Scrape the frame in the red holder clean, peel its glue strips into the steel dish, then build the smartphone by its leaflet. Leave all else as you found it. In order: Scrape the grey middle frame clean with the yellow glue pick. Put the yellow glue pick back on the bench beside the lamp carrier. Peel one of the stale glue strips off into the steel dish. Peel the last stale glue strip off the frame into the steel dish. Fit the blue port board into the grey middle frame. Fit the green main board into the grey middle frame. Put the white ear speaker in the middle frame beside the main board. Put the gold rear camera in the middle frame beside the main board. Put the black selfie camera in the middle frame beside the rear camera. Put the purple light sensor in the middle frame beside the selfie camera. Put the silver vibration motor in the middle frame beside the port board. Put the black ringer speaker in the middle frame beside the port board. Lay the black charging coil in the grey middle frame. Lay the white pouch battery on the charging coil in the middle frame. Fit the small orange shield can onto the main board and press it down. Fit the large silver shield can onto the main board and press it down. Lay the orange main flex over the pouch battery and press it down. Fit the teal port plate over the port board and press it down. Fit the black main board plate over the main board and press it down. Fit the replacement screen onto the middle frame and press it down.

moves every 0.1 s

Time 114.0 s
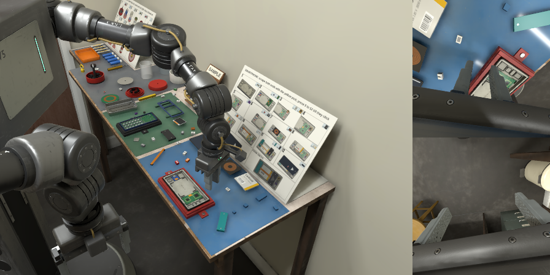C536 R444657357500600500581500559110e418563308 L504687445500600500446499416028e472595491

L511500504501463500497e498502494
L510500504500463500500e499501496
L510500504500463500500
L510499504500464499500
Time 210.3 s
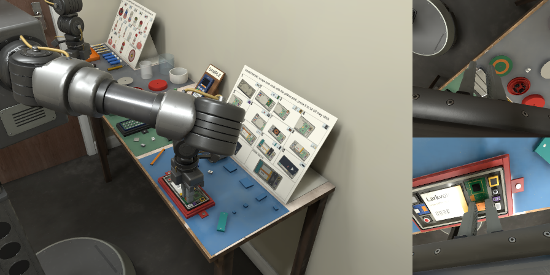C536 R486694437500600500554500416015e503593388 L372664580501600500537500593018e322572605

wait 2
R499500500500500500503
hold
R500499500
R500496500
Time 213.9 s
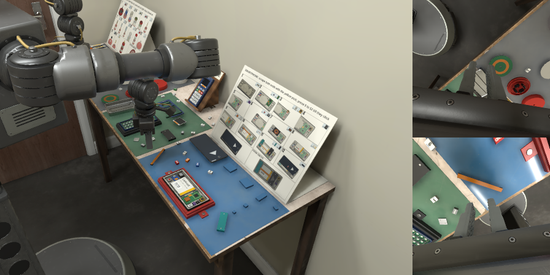C536 R448685494500600500514500401026e495591461 L372664580500600500537500593018e322572605

R459500545500512500500e464491555
R463500547500511500504e462495549
R464502548500511500500
R468506544501510500500
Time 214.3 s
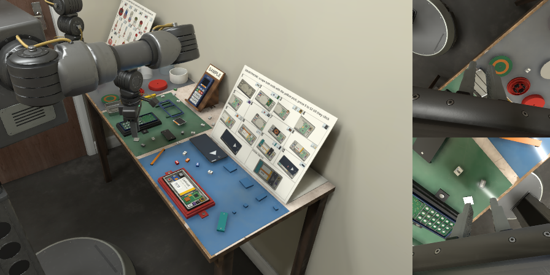C536 R434686513500600499499499400030e481589481 L372664580501600500537500593018e322572605

R479514530501507500500
R491521513
R499517502
hold
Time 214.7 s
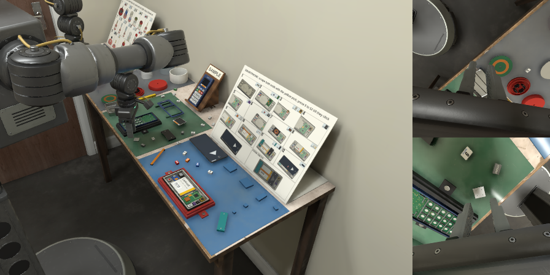C536 R430692518500600500494500400030e474595487 L372664580500600500537500593018e322572605

R501501500
hold
hold
R505507499500500500497
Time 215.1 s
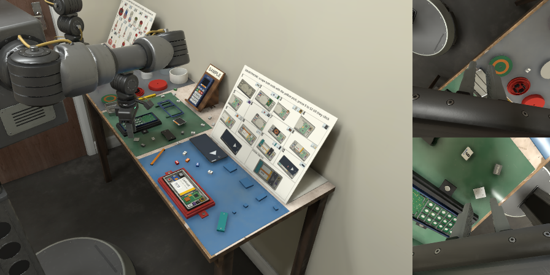C536 R430692518500600500494500400030e474595487 L372664580501600500537500593018e322572605

R509514499
R509517499500500500497
R505513499
R501508500
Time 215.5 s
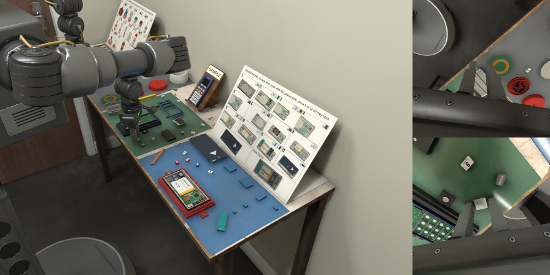C536 R433698518500600500495500400026e474599485 L372664580500600500537500593018e322572605

hold
hold
hold
R501500499500500500497
hold
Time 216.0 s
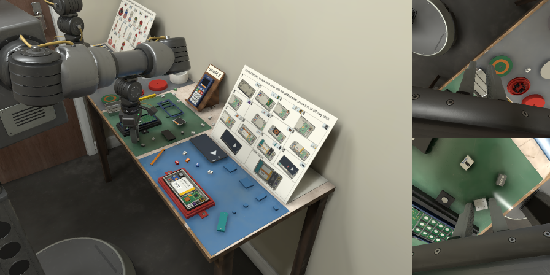C536 R433698518500600500495500400024e474600485 L372664580501600500537500593018e322572605

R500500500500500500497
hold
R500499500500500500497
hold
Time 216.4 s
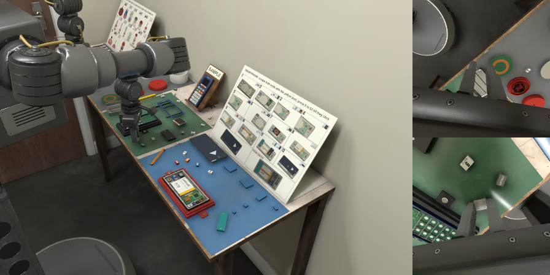C536 R433698518500600500495500400019e474600485 L372664580501600500537500593018e322572605

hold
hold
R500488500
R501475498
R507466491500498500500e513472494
